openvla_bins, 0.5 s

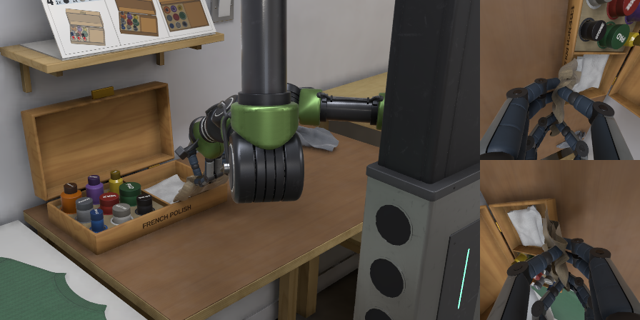R -35 15 1442, -36 77 53, 64 61 -47, 0, tips 0 -5 142, 12 6 145, -12 7 145. L -91 36 1391, -18 71 68, -64 -61 46, 0, tips 0 5 141, 12 -8 145, -12 -9 145. Base. Camera 1527, 1 -92 -39

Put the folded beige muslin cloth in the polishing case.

156 171 115 118 132 120 0 128 128 128 128 128 128 128 128 128 155 172 115 118 131 120 1 128 128 128 128 128 128 128 128 128 128 128 128
